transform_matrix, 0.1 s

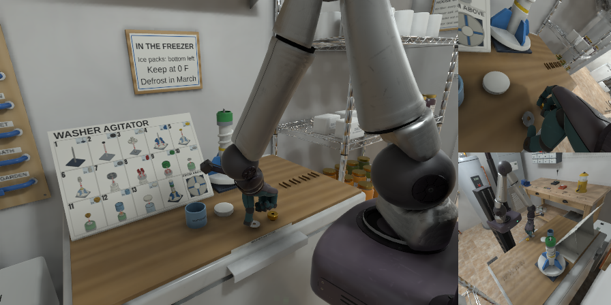R 370 48 40, 0 -1 -100, 34 -94 1, 27, tips 16 18 106, 16 76 107, 6 44 74, -10 40 66, -21 39 60. Base. Camera -32 487 432, 71 -63 -33, -67 -74 -4
matrix: 0.939 0.343 0.001 0.370 0.343 -0.939 -0.005 0.048 -0.001 0.005 -1.000 0.040; gripper: 0.027; thumb: 0.016 0.018 0.106; index: 0.016 0.076 0.107; middle: 0.006 0.044 0.074; ring: -0.010 0.040 0.066; little: -0.021 0.039 0.060
base: 0.000 0.000 0.000

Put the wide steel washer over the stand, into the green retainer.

matrix: 0.940 0.340 -0.004 0.370 0.340 -0.940 -0.004 0.049 -0.005 0.003 -1.000 0.038; gripper: 0.028; thumb: 0.016 0.017 0.106; index: 0.016 0.077 0.108; ring: -0.010 0.040 0.067
